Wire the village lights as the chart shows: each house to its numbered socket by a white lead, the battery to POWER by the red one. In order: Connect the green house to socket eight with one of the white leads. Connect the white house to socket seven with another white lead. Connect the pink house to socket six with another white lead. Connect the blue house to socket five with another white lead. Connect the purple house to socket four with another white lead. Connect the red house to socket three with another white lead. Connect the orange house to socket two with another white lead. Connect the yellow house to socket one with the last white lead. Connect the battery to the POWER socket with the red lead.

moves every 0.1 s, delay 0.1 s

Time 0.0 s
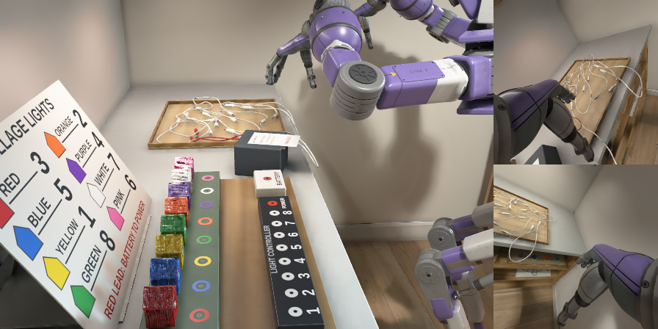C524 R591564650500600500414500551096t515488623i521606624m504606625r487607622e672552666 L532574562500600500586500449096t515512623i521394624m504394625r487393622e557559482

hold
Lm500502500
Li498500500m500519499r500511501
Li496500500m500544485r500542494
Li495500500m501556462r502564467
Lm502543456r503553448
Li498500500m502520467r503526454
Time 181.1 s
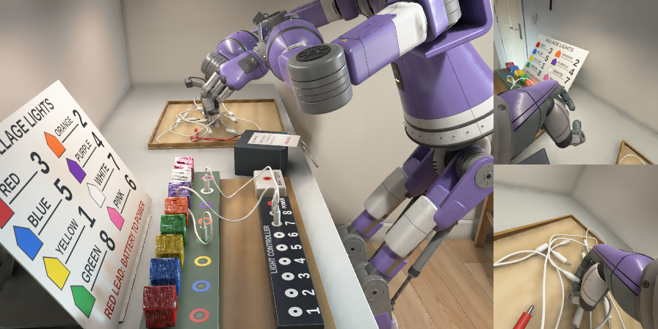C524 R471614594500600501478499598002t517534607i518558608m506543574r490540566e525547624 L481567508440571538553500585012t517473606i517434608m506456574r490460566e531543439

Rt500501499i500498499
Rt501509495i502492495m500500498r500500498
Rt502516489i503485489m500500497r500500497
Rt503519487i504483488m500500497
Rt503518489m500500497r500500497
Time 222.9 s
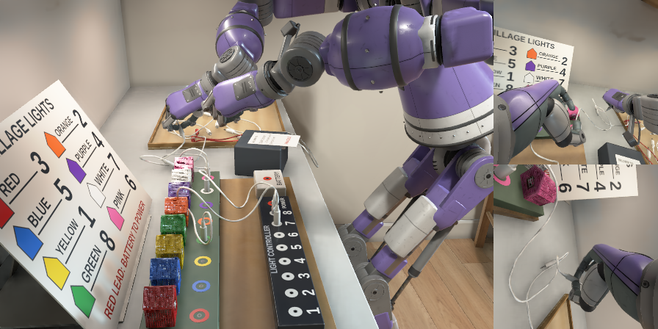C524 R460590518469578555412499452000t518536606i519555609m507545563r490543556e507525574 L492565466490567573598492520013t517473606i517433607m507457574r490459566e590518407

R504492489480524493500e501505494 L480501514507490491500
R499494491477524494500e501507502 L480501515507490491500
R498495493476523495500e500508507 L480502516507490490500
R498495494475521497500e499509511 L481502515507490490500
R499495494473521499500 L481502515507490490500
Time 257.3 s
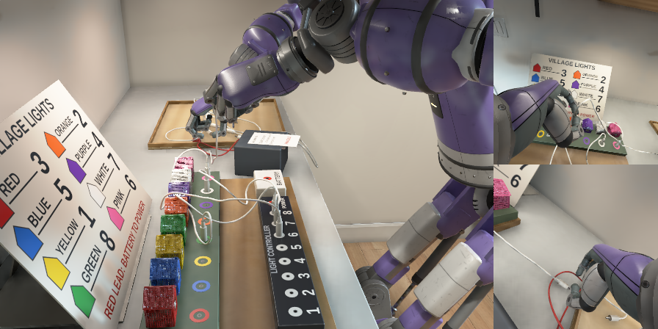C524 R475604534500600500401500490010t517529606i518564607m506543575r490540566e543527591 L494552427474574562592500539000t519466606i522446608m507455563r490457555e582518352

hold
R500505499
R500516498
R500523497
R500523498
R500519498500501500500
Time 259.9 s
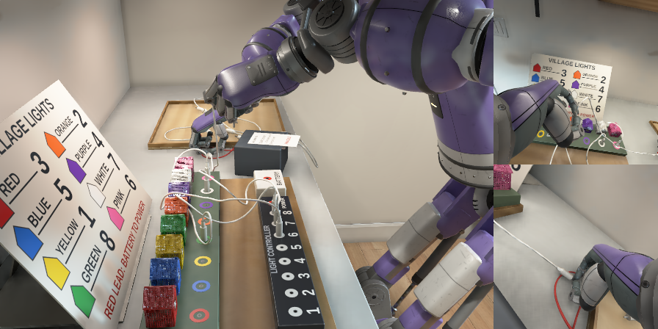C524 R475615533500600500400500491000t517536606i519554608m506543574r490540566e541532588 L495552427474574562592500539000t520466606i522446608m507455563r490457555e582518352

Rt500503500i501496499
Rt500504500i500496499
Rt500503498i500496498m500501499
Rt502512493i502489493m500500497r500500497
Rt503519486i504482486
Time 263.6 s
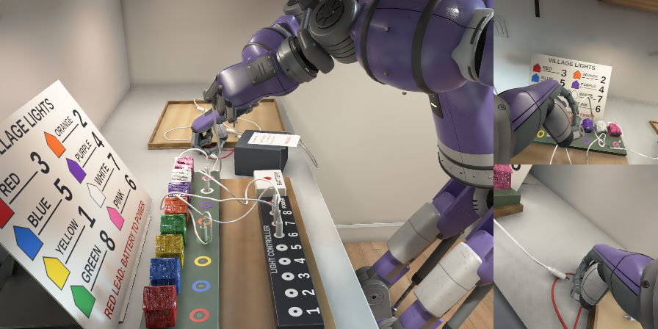C524 R475615533500600500400500491000t517541606i520550607m506545563r490543555e541532588 L495552427474574562592500539000t520466606i522446608m507455563r490457555e582518352

R500487500t501500497i500503497m500499507r500498506 L473498492
R499486499t500489500i498515500m500499506r500499507e500490502 L471498491
R499486498t500487501i498516501m500499508r500500507 L469498490500500500500
R500487496500502500500m500500505r500499505 L470498489e482496504
R500489493500503500500m500500505r500499504 L473499490
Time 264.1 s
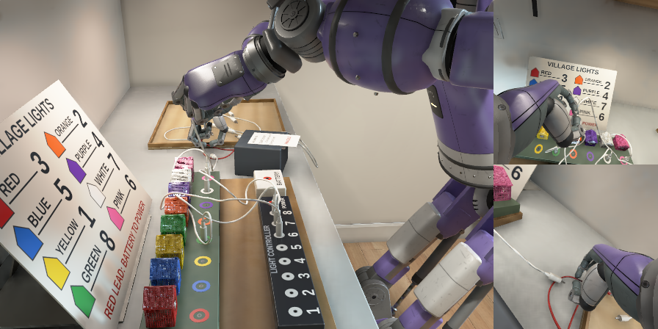C524 R475609532500600500400500491007t518531606i518563607m506543571r490542563e541528589 L480551422475574562592500539000t520466606i522446608m507455563r490457555e573518354

R499491490500504500500t500498500 L476499490
R499493489500504499500 L479500491
R500494489500504500500 L481500490
R500493489500504500500 L481500491
R500494489500504500500 L482500492
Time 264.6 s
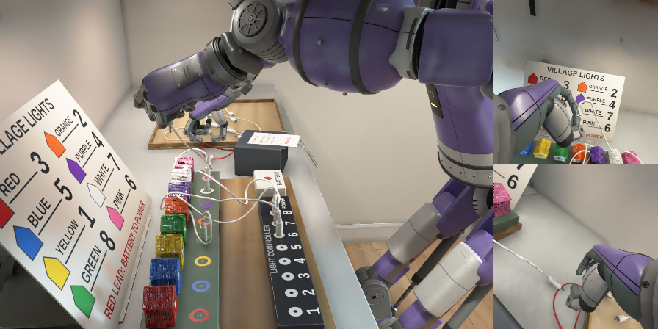C524 R475605528500600500400500497012t518528606i518566608m506543574r490540566e539528587 L469551418475574562592499539000t520466606i522446608m507455563r490457555e567517355

R499493489500504500500 L486501497
R499494490500504500500 L494503503
R499493489500504500500 L505506514
R500494490500504500500 L514507520
R500494490500504500500 L518507522
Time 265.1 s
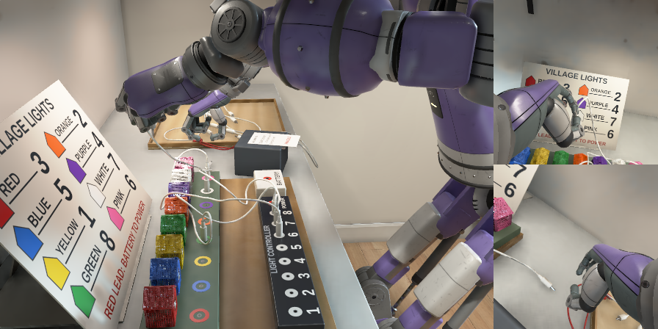C524 R474601523500600500400500505012t518528606i518566608m506543574r490540566e535528584 L465553418474574562592500539000t520466606i522446608m507455563r490457555e563518357

R500495492 L515505518
R499497495500501500500 L509504512
L503502504
hold
hold
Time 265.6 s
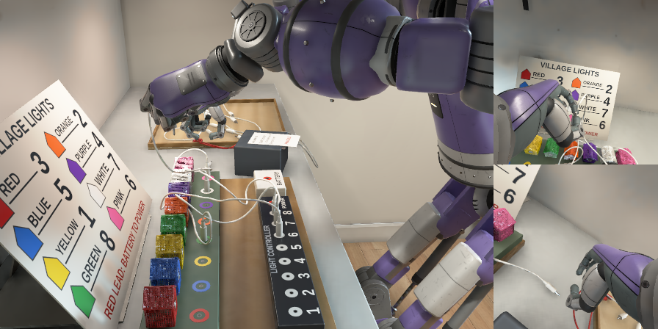C524 R474599519500600500400500509012t518528606i518566608m506543574r490540566e533528582 L471555426474574562592500539000t520466606i522446608m507455563r490457555e564519357

hold
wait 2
R504512492500507500500
R507525485500514500500e484516479
R508532484500514500500e483519477 L500500500
R505528490501509500500 Le501497499
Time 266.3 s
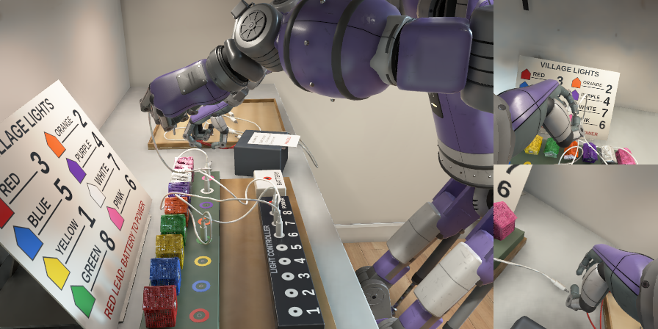C524 R476606515500600500402500520012t518528606i518566608m506543574r490540566e530532578 L471555426474574562592500539000t520466606i522446608m507455563r490457555e564519357

R503521496
R501513498500501500500
R500510500
R500508500
R500505500
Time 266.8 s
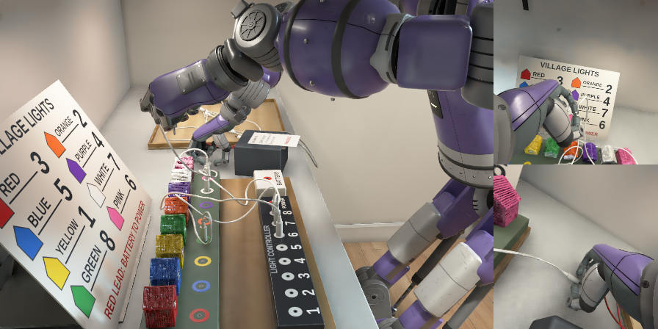C524 R477615514501600500403501526012t518528606i518566608m506543574r490540566e527537573 L471555426474574562592500539000t520466606i522446608m507455563r490457555e564518357

hold
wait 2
Rt500503500i500498500
Rt500505500i500496500
hold
Ri500496501
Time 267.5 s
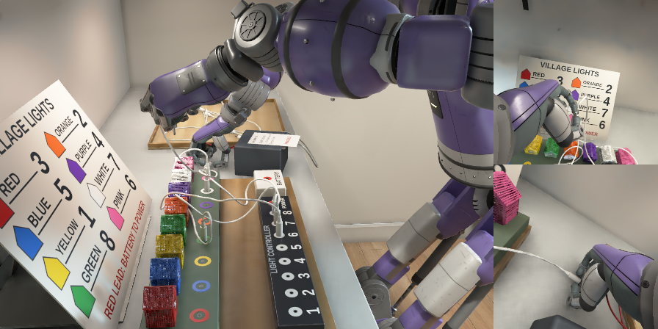C524 R477615514500600500403500526007t518531606i518563607m506543574r490540566e527538573 L471555426474574562592500539000t520466606i522446608m507455563r490457555e564518357

Ri500496501
Rt500501500i500496501
Rt500502500i501495500
R500501500t500503500i501495500
Rt500503500i501495500
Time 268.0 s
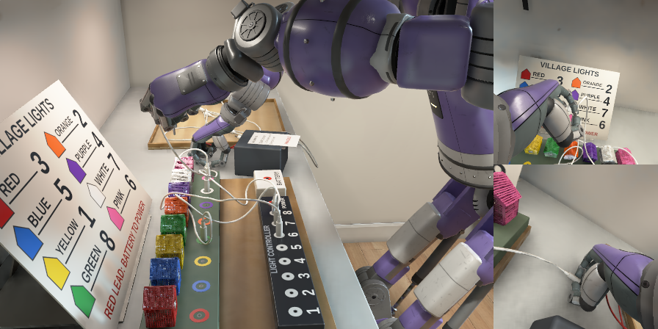C524 R477615514500600500403500526001t518534606i519557607m506543574r490540566e527538573 L471555426474574562592500539000t520466606i522446608m507455563r490457555e564518357

Rt500499500i499500500
Rt501507496i501494496m500500498r500500498
Rt502515491i503487491m500500497r500500497
Rt503520487i504483488
Rt503518489m500500497r500500497
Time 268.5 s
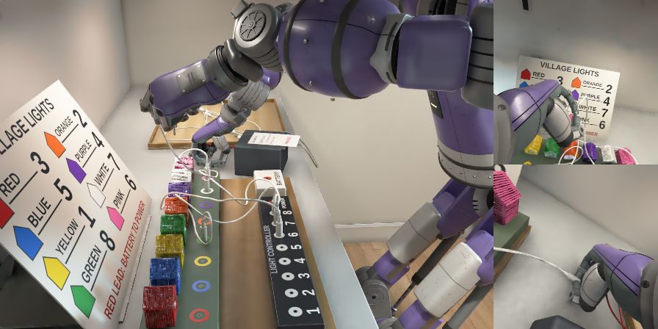C524 R477616514500600500403500526000t518536605i519556606m507543572r490541564e527538573 L471555426474574562592500539000t520466606i522446608m507455563r490457555e564518357

Rt502518490i504482489m500500497r500500497
Rm500500497
Ri504482488m500500497r500500497
R500498500m500500497 L501501499
R500487500 L508504494499495498500
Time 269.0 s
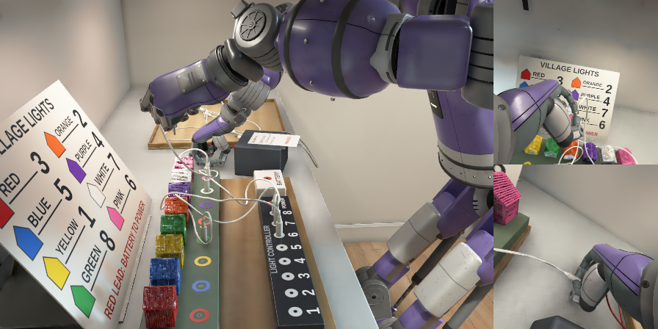C524 R477615514501600500403501526000t518537605i519556607m507544568r490541559e527538573 L471555426474574562592500539000t520466606i522446608m507455563r490457555e564518357

R500472500i504482487m500500497r500501497 L516507487497490496500
R502454493497502501500e500479507 L524510481496486495500
R504445486495503502500e498477504 L527513477496483496500
R505440478492503503500m500501498r500501499e496477500 L528514475497480497500t503488494i500512492r500500501
R507443473491504503500e494480497 L526515474498479498500t503485492i501514490
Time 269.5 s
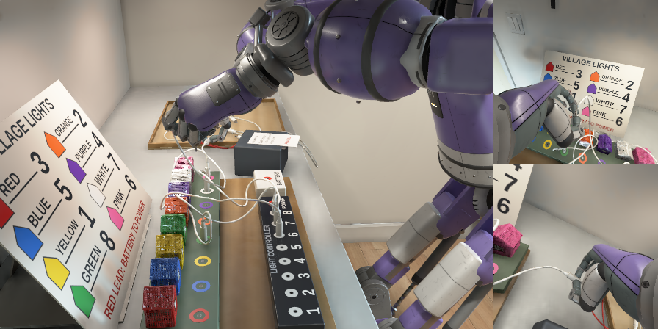C524 R478592508497600493404499529000t518537605i519556607m507544564r490542557e526529575 L482561415464579550579497562000t520466606i521446608m507455563r490457555e573519354

R508444470489505503500e492482493 L522516474498479498500t503483491i501515489
R508444467488505504500e490483489 L517517473498478499500t502482490i504516489
R509448464486505505500e489485486 L511518473498478501500t501480489i504517487
R511454460485505506500e487488482 L504518473498479502500t501480488i505518486
R512461454483506507500e483494474 L499521473498479503500
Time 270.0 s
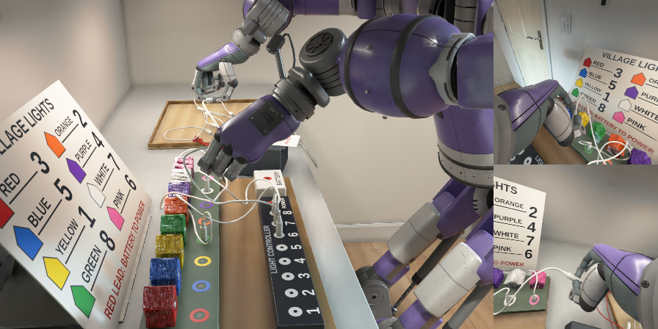C524 R483565490488595472407499538000t518537605i519556607m507545563r490542556e521520569 L489569401449580531550499587000t522464606i519446608m507455563r490457556e577521353

R513469448480507508500e481501468 L494522472498478503500t500482490i504517488
R515486444478507510500e481513461 L490523473499478504500t500481489i504518487
R515503443477508511500e483526455 L487523474499479505500t500480488i504519486
R515524445478507511500e487539453 L488529479498482504500
R513537450480506511500 L491533484498487503500t500482490i504517487
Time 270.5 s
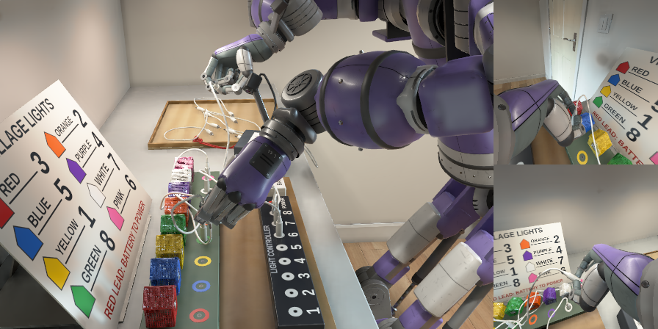C524 R489558464469578445413500549000t517537605i519556607m507545563r490542556e514525554 L484579387436577510518503598000t522464606i519446608m507455563r490457556e570525355

R512541457483505511500e506561461 L495533491499493501500t500481489i504518486
R510535466486505509500e515563470 L499526497t499484490i503514490r500500499
R507524480491503505500e514544483 L500516500t499484490i503515491
Re507517495 Lt499483489i503516490
Lt500482488i504516488
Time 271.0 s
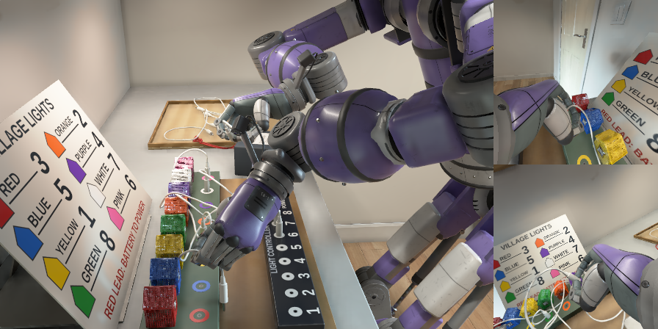C524 R493573446455557432417500555000t517537605i519556607m507545563r490542556e516551536 L483592384435576503510504599000t521460605i520451606m507455563r490457555e563531358

Lt500480487i504517487
R500501500
R500500500
Lt500480486i504518486
R499498501t503517491i504481486r500501499 L500498500r500500501
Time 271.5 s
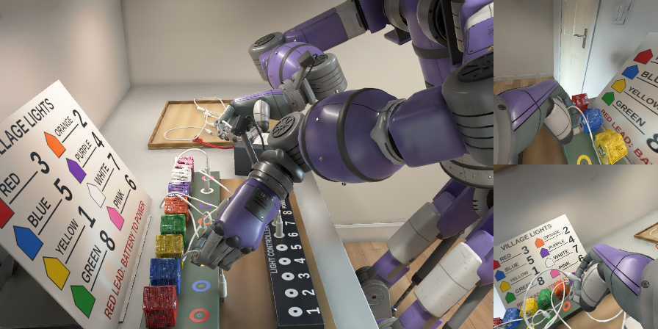C524 R493573446455557432416500555000t517537605i519556607m507545563r490542556e516552536 L483592384435576503510504599000t521459606i520451607m507455563r490457555e563531358

R496488508501498500500e502500512 L502487500
R492476518502495500500e502494525 L503472500
R488466527503493500500e500481537 L505456503500501500500
R485460532504491500500e500469544 L506447506500503500500
R483458534505490499500e504464549 L504442515501509499500
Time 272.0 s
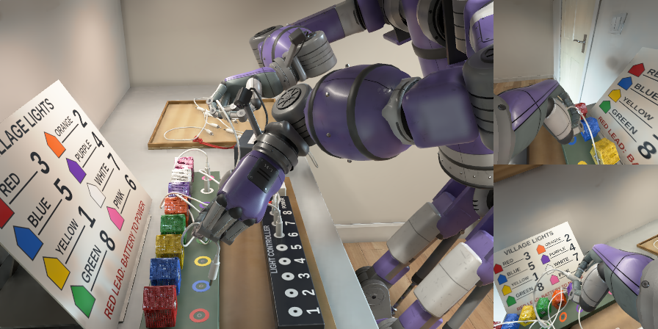C524 R489563454460560430413499549000t518537605i519555607m507545563r490543555e517549545 L484579385435576504511504599000t521459606i520451607m507455563r490457556e566527356

R483462536505489499500e511464551 L501443524502515499500
R481467541505489500500e520466555 L499446535502519499500
R480474546506488500500e529470556 L498453543502521498500
R478481549506487499500e535474553 L497465553501520498500
R478487550506486499500e538478547 L497478559500519498500
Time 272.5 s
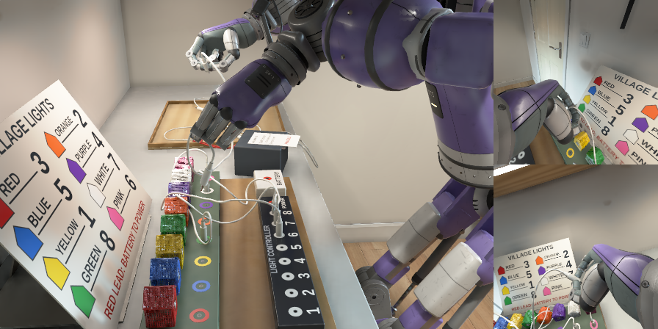C524 R480546475475567430405495530000t518537605i519555607m507545563r490543555e524531572 L485552402441577524539501592000t521459606i520451607m507455563r490457556e570518354

R477489552506486499500e538480539 L497486564499518498500
R477489552506486499500 L498488566499517498500
R478491553506486499500 L498490566498517497500
R481494553506487500500 L497493566498517497500e454491530
R485496554506487500500 L496496566498517497500e455491536
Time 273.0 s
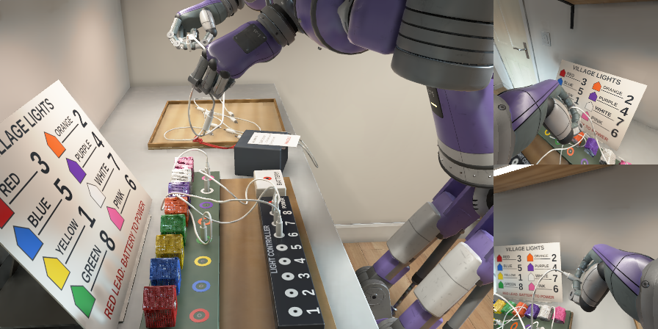C524 R468541504494575435400495503000t517537605i519555607m507545563r490543555e544521592 L484545439456580540567501574000t521459606i520451607m507455563r490457556e545514367

R490499554506488500500 L496501565497516497500e458492538
R493501555505488500500 L494507566496517497500e459497545
R495503556505489500500 L493512567495517497500e462500547
R496505556505489499500 L493516566494517496500e466502550
R497505554506489499500 L493516563494516497500e472501549
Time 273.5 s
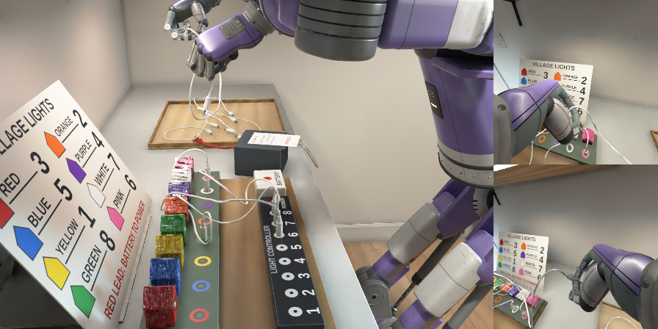C524 R465542533507581442402496483000t517537605i519555607m507545563r490543555e552520596 L481549473473586543586501551000t521459606i520451607m507455563r490457556e524512390

R497505553506489500500 L493520562494516497500e476505550
R497504553505490500500 L492525558495514497500e481509548
R496508553505490499500 L492536548497510498500e486517541
R496513551505490499500 L492546536498506499500e491524532
R497522537504492500500 L493550523499503500500e495528522
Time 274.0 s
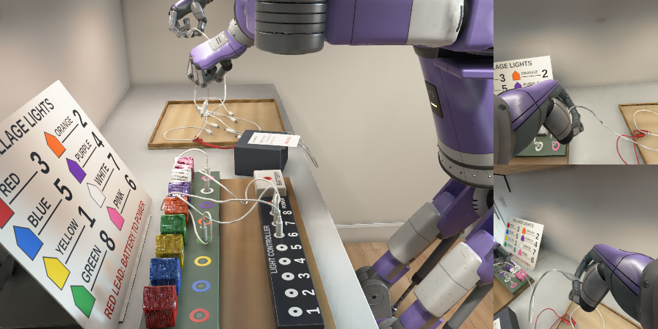C524 R464546561518585451406499465000t517537605i519555607m507545563r490543555e550521595 L478565500487591540595500532000t521459606i520451607m507455563r490457556e515518414

R499526522503495500500 L493547515e498528516
R500523509 L493545511e500527513
R500515503 L492542509e501525512
R500511500 L490539508e502523511
R500511500 L487536506e502520510
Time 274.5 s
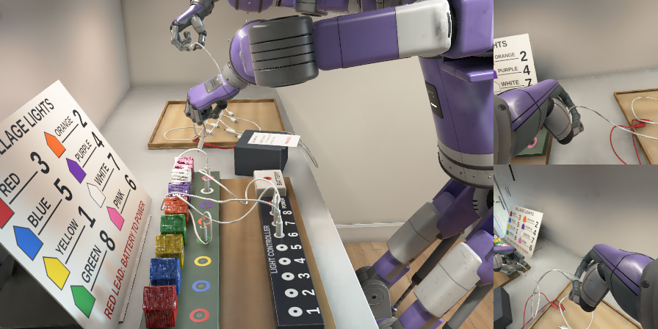C524 R464555567520586454408500461000t518537605i519555607m507545563r490543555e548523594 L475586506487591540595500531000t521459606i520451607m507455563r490457556e514528420

R500509500 L484528505e502514510
R500510500 L484525503
R500510500 L483521502
R500510500i504481485 L483518501
R500510500 L483517501
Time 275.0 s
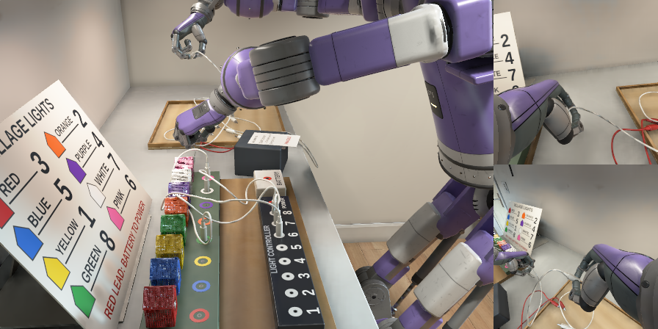C524 R464560567520587454408500461000t518537605i519555607m507545563r490543555e548524594 L467599509487591540595500531000t521459606i520451607m507455563r490457556e515537426

R499510500 L483516501
R500510500 L483517501
R500510500 L482516501
R500509500 L484515501e502505511
R500508500 L486512501
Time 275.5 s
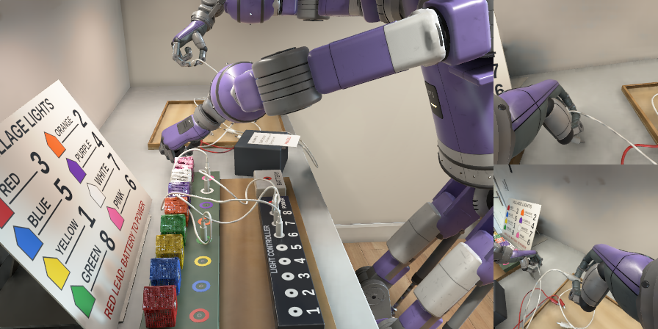C524 R463566567520587454408500461000t518537605i519555607m507545563r490543555e548526594 L457609509487591540595500531000t521459606i520451607m507455563r490457556e517542432

R500505500 L491507500
R500502500 L497503500
hold
hold
hold
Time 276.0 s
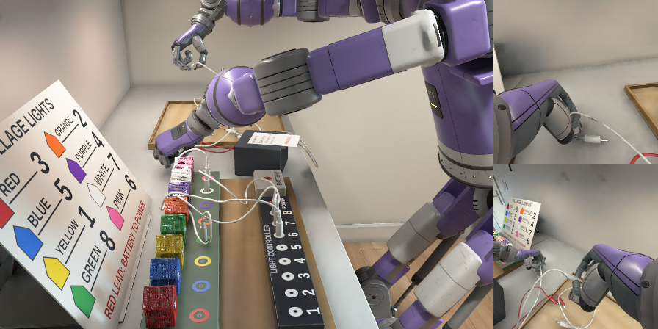C524 R463567567520587454408500461000t518537605i519555607m507545563r490543555e549527594 L455611509487591540595500531000t521459606i520451607m507455563r490457556e517543434

hold
hold
hold
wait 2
Rt504517492i505481484
hold
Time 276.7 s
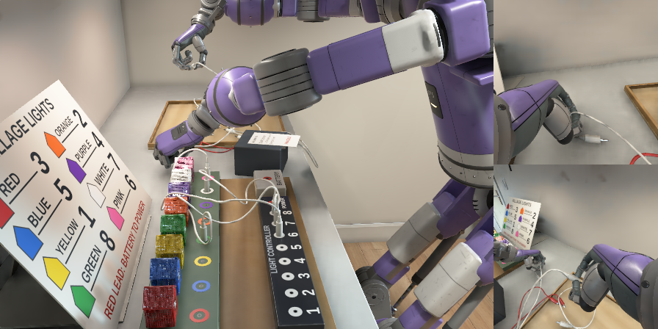C524 R463567567520587454408500461000t518537605i519555607m507545563r490543555e549527594 L455611509487591540595500531000t521459606i520451607m507455563r490457556e517543434

Lt500482487i504516487m500500501
Lt498494495i501503495m499500503r500502504
Lt496510500i498486500m500503507r500503507
Lt496517501i497479501m500502510r500501506
Lr500501506
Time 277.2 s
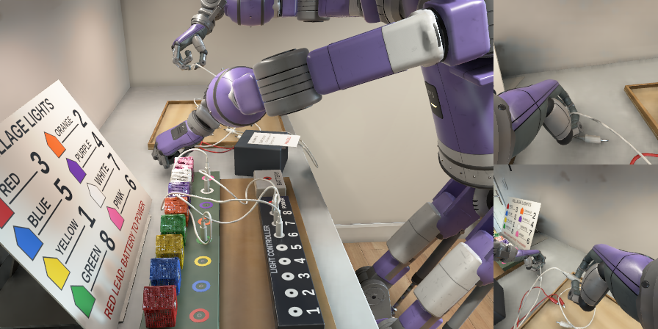C524 R463567567520587454408500461000t519536606i519555607m507545563r490543555e549527594 L455611509487591540595500531000t519462605i519444606m507457567r490459561e517543434

Lt499511501r500501504
Lm499499502r500501503
hold
hold
hold
R496501485495503504500 L502497501
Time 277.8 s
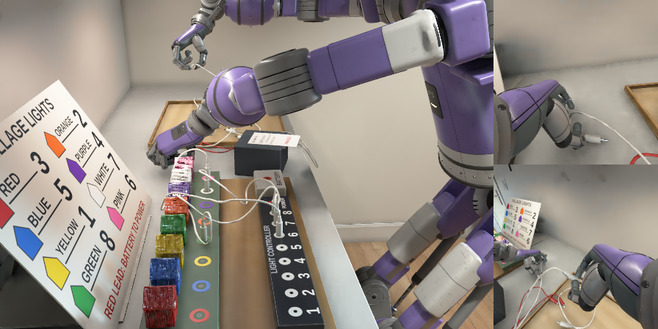C524 R463567567520587454408500461000t519536606i519555607m507545563r490543555e549527594 L455611509487591540595500531019t517477606i517429608m506456574r490460566e517543434

R493503470489508507500 L504492501
R492505458484512509500 L505481500
R492506452480515510500e517509507 L506470498501500500500
R494507451478517508500t501518491 L508457497503498499500e494477483
R497506456477518506500 L509450495506495499500e495476480
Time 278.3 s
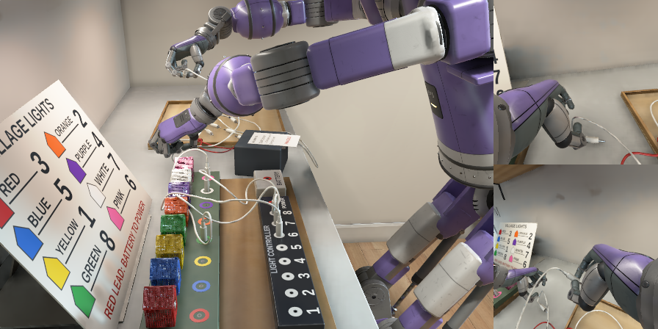C524 R459569548499574433404481480000t519536606i519555607m507545563r490543555e554530596 L457602509486590541595500531019t517477606i517429608m506456574r490460566e516540431

R500506460476519503500e513522501 L512443499511490500500e496477482
R502507466477519501500e513529498 L515445502514487499500e498482486
R504507470477519499500e513532496 L516444504516485499500e499484490
R506506473478520497500e512529494 L516444504516485499500e499486493
R508507476478520495500e508522495 L516444506517484500500e498487499
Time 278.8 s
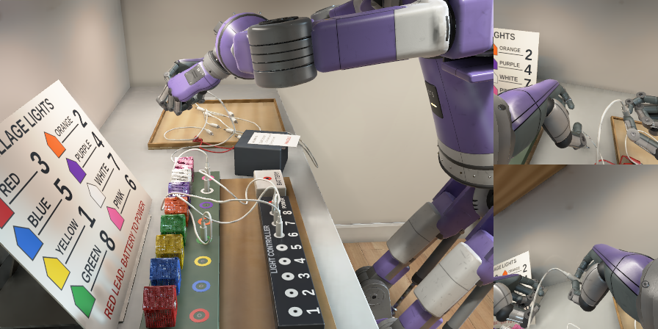C524 R459571528468539414405480526000t518536606i519555607m507545563r490543555e562544596 L465570510476578557585489551019t517477606i517429608m506456574r490460566e514528422

R508506478480520495500e503516495 L513449510516485500500e498489506
R507503482482518496500 L503480518511490499500i500501500e499500516
R507504486485515494500 L493506524e500508524
R504503493492509496500 L492515518501499500500e500508518
R502502497 L496508508
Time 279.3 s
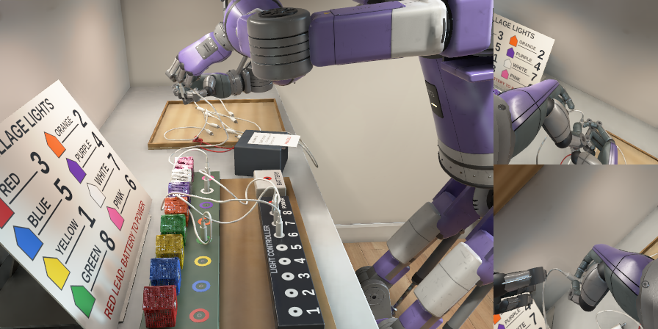C524 R462572520447520417415499553000t518536606i519555607m507545563r490543555e563550594 L465560518467569565577480560019t517477606i517430608m506456574r490460566e514527427

hold
R500499499500500500500
hold
hold
hold
L495512505500500497500t500497500i500503500
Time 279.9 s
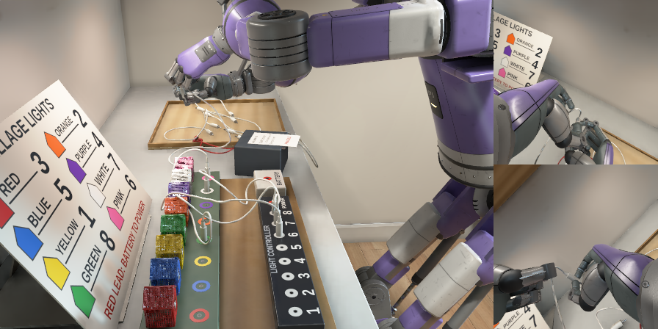C524 R462572520446519418416500555000t518536606i519555607m507545563r490543555e562550593 L465561519467568565577480561019t517477606i517430608m506456574r490460566e514528429

L490523509500500495500t500497499i500503499
L491524509t501490497i502509497m501500498r500500498
Rt502520487i504481487 L495515505t500498500i500501500m501500500r500500501
L499507502t500494498i501507498m500500499r500500499
Lt500503502i499497502m500500501r500500501
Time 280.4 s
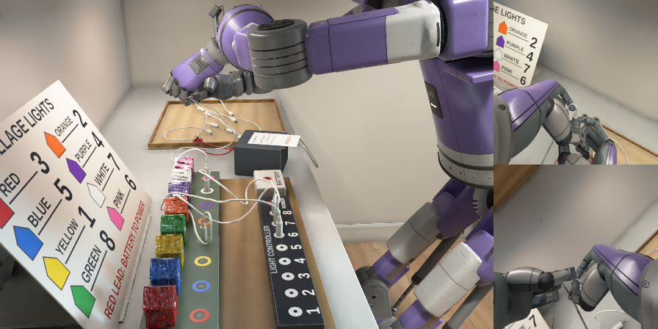C524 R462572520446519418416500555000t518536606i519555607m507545563r490543555e562550593 L462569522470570565576477561009t517470605i518436606m506456573r490460565e514532433

Lt500502501
Lm500500501
hold
Lt500499500i500502500
Lt500495500i500505500
hold
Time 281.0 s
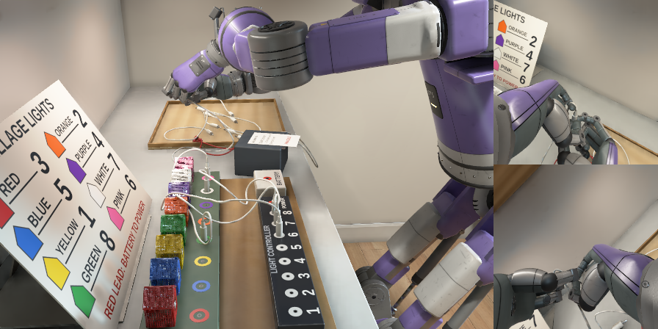C524 R462572520446519418416500555000t518537606i519555608m507545563r490543555e562550593 L462569522470570565576477560012t517472606i517434608m506456574r490460566e514532434

Li500505500
Li500505500
Lt500499500i501505500
Lt500498500i501505500
Lt500497500i501506500
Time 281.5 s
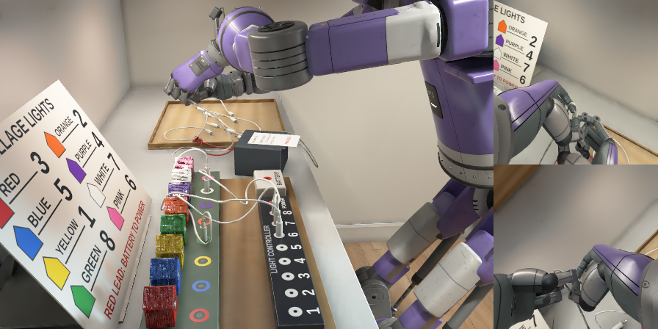C524 R462572520446519418416500555000t518537606i519555608m507545563r490543555e562550593 L462569522470570565576477561003t517467606i518442608m506456574r490460566e514532433

Lt500497500i500500499
Lt501495497i501506496r500500499
Lt502487492i503514491m500500497r500500497
Lt503480487i504521486
Lm500500497r500500497
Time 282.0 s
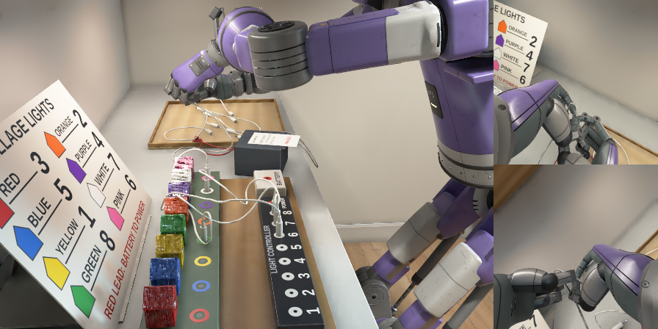C524 R462572520446519418416500555000t518537606i519555608m507545563r490543555e562550593 L462569522470570565576477561000t517465606i518443608m506456573r490460565e514532433

Lt503479487m500500497r500500497
Li504521485m500500497
Lt503479486m500500497r500500497
Lm500500497r500499497
hold
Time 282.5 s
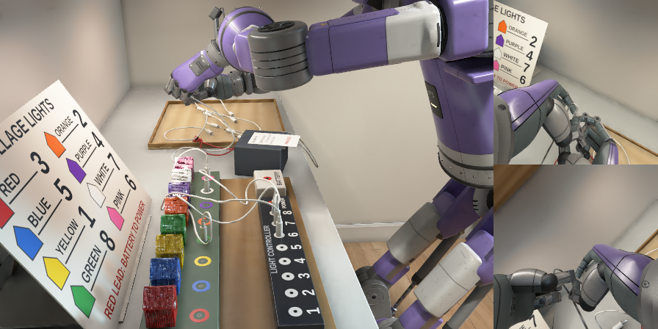C524 R462572520446519418416500555000t518537606i519555608m507545563r490543555e562550593 L462569522470570565576477561000t518465607i519444609m506456568r490460560e514532433

Lm500500497r500499497
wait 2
Lt503478486m500499498r500499499
Rt502520487i504480486
Rt501514493i502487491m500500501r500499502
Rt499497503i499505501m500499506r500498506
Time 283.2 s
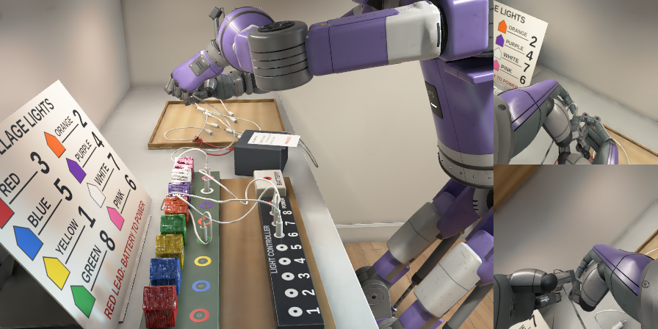C524 R462572520446519418416500555000t518537606i519555608m507545563r490543555e562550593 L462569522470570565576477561000t518465607i519444609m506455563r490458556e514532433

Rt496480506i496522504m500498508
Rt496477505i496526504m500500506r500497507
Rt497478503i496523503m500500506r500499506 Li504522484r500499500
Rt500489500i499509500 L499500500
Rt501496500
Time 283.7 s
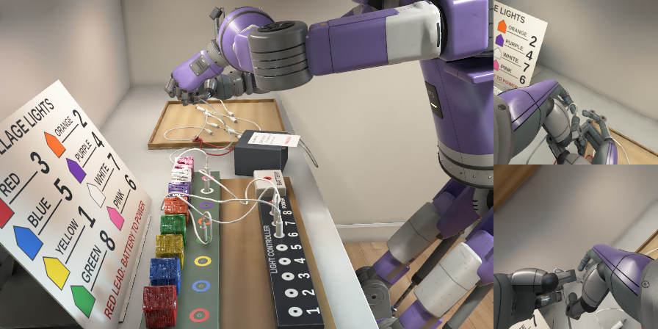C524 R462572520446519418416500555033t514514611i515582612m507543572r490540565e562550593 L462569522470570565576477560000t517465607i519444609m506455563r490457556e514532434

Ri500499500
hold
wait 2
R501499501 L499500499
R508498513500499500500 L494494488499500500500e499493489
R517497528500497501500 L488486474499499500500e498488478
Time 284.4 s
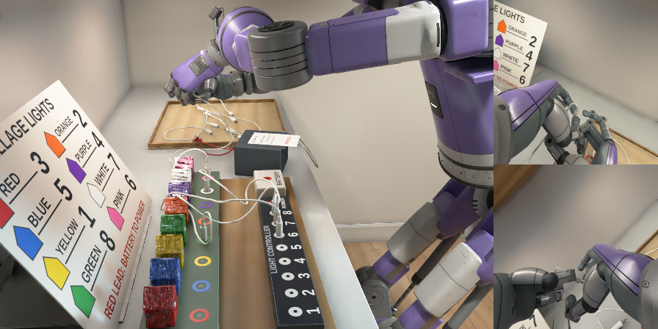C524 R462572520446519418416500555035t515512611i515582612m507543574r490540566e562550593 L462569522470570565576477560000t517465607i519444609m506455563r490457556e514532434

R516498526501492502500 L489485468499498501500e499489473
R508500510501486502500 L496491471499498501500e500495476
R499503499501482502500 L501497475498499501500e501497479
R497507500503481502500 L502498474498498501500e502498478
R497510502506477501500 L503496466498497501500e504497472
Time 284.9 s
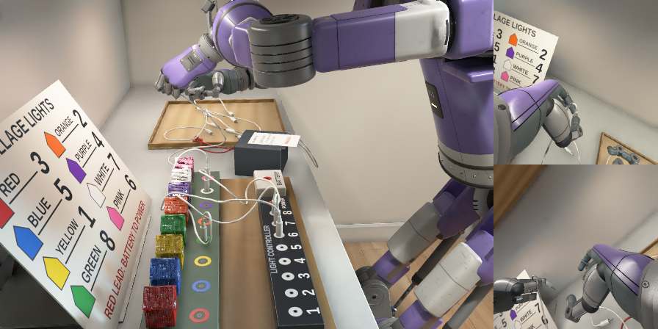C524 R467572527464519409407497536035t515512611i515582612m507543574r490540566e574558592 L459564507467571562575480563000t517465607i519444609m506455563r490457556e514528420

R497509498509472501500 L504495459497496501500e506496467
R495506492513470500500 L504495455497496502500e508495464
R495506490517472499500 L504497456497497502500e509496465
R496506491523476497500 L505496455497497502500e511495465
R498506491527480496500 L505496455496496502500
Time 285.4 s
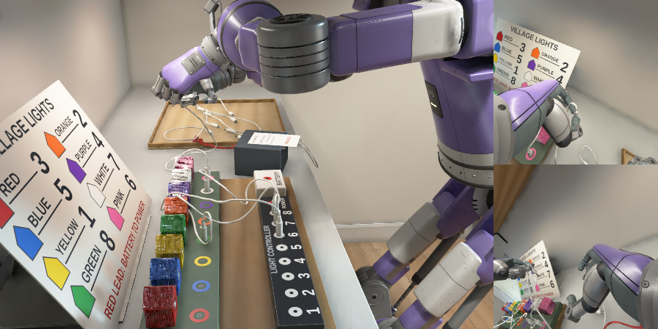C524 R467577525504536407400494493035t515512611i515582612m507543574r490540566e562565584 L460562488461572557572484568000t517465607i519444609m506455563r490457556e517526406

R498505491531486496500 L504495455497496502500
R499507489532492497500 L504496456497497501500
R499506489533498499500 L505496455497496502500e519494466
R500507489533503501500 L505496456497496502500e520493468
R501507490533507503500 L505495455497496502500e522494469
